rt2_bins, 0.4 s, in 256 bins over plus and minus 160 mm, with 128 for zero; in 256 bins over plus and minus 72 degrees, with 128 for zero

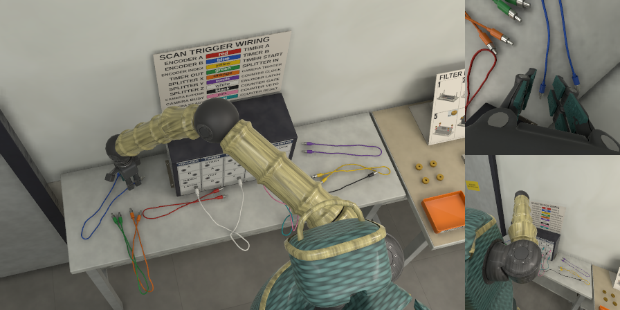R 851 32 57, -1 -2 -100, 99 -12 -1, 34. Base. Camera 11 340 1729, 36 -34 -87, -65 -76 3

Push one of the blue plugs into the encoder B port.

0 132 130 111 128 128 139 203 128 128 128
